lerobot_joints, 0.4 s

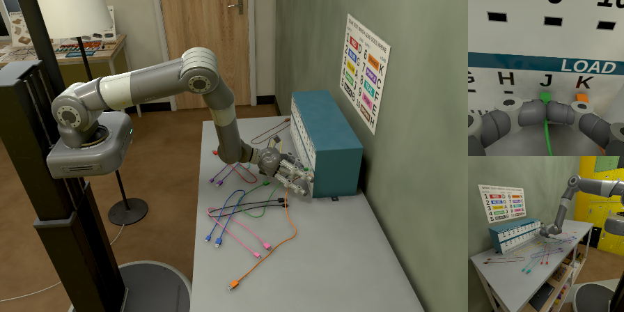R joints 8 69 24 107 33 -79 86, 765 97 73, 94 -4 -35, -3 -100 3, 0, tips 0 -12 158, 30 110 168, 0 9 160, -30 110 168. Torso joints 890. Base. Camera 509 -1015 893, 0 83 -55, 100 -4 -5
{"j1.pos": 8.4, "j2.pos": 69.4, "j3.pos": 23.8, "j4.pos": 107.2, "j5.pos": 33.4, "j6.pos": -79.4, "j7.pos": 86.2, "grip.pos": 0, "thumb_x.pos": 0.0, "thumb_y.pos": -11.8, "thumb_z.pos": 157.8, "index_x.pos": 30.3, "index_y.pos": 109.5, "index_z.pos": 168.4, "middle_x.pos": 0.0, "middle_y.pos": 8.8, "middle_z.pos": 160.3, "ring_x.pos": -30.3, "ring_y.pos": 109.9, "ring_z.pos": 168.3, "t1.pos": 889.9, "forward.pos": 0.0, "left.pos": 0.0, "turn_left.pos": 0.0}

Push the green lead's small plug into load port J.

{"j1.pos": 8.6, "j2.pos": 69.4, "j3.pos": 23.9, "j4.pos": 107.9, "j5.pos": 33.6, "j6.pos": -80.4, "j7.pos": 86.6, "grip.pos": 3, "thumb_x.pos": 0.0, "thumb_y.pos": -16.9, "thumb_z.pos": 157.6, "index_x.pos": 30.3, "index_y.pos": 121.6, "index_z.pos": 159.4, "middle_x.pos": 0.0, "middle_y.pos": 14.6, "middle_z.pos": 160.1, "ring_x.pos": -30.3, "ring_y.pos": 121.9, "ring_z.pos": 158.8, "t1.pos": 889.9, "forward.pos": 0.1, "left.pos": 0.0, "turn_left.pos": 0.0}
